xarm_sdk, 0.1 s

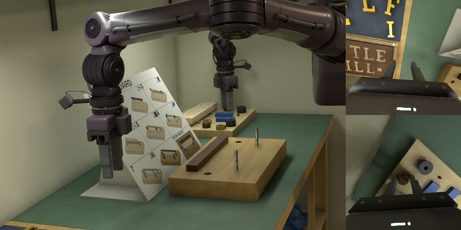R 503 -611 48, 0 0 -100, -62 79 0, 37. L 516 419 146, 0 0 -100, 0 -100 0, 42. Base. Camera 31 1461 514, 31 -92 -22, -95 -30 -6
right.set_servo_cartesian([502.8, -610.8, 48.3, -179.8, -0.1, -142.0])
right.set_gripper_position(285)
left.set_servo_cartesian([516.1, 418.6, 146.0, -179.9, 0.1, 0.0])
left.set_gripper_position(325)
base.move(0.0, 0.0, 0.0)

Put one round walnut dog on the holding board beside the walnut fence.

right.set_servo_cartesian([502.2, -610.5, 48.2, -180.0, -0.1, -142.0])
right.set_gripper_position(3)
left.set_servo_cartesian([515.9, 418.6, 145.8, -180.0, 0.2, 0.0])
